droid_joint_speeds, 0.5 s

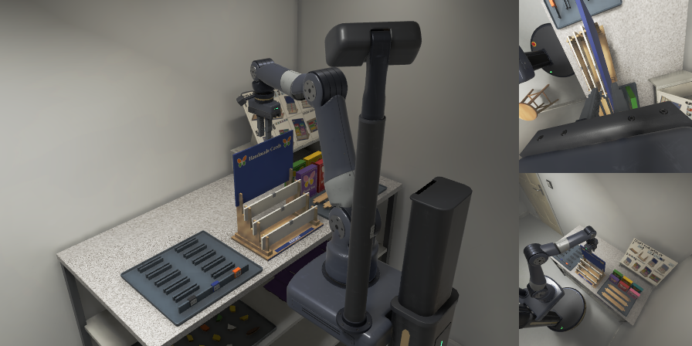R joints 16 30 60 0 90 -106, 536 -137 1178, 0 0 -100, 100 -1 0, 24. Torso joints 548. Base. Camera -537 931 1821, 64 -62 -46, -70 -71 -2

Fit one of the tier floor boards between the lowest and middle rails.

[0.00, 0.00, -0.01, 0.00, 0.00, 0.00, 0.78, 0.000, 0.000, -0.028, 0.001]
